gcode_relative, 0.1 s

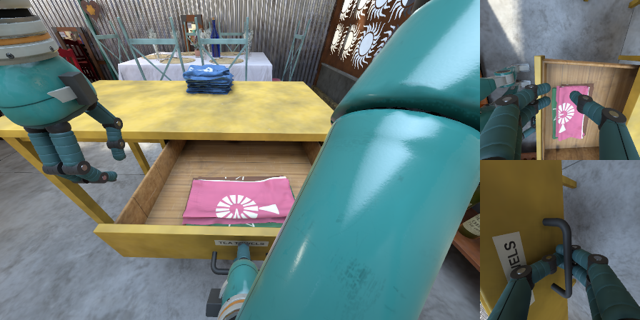R 307 -6 683, 64 -1 -77, -77 3 -64, 0, tips 0 -1 142, 12 2 144, -12 2 144. L 387 211 880, 9 1 -100, 100 0 9, 29, tips 0 24 146, 12 -22 147, -12 -22 147. Base. Head 0 40. Camera 192 0 1049, 77 0 -64, 0 -100 0

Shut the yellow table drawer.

T1 G91 G1 X7.9 Y0.0 Z-0.2 A0.1 B-1.0 C0.1 S0.0
T2 G91 G1 X0.0 Y0.0 Z0.0 A0.0 B0.0 C0.0 S29.0
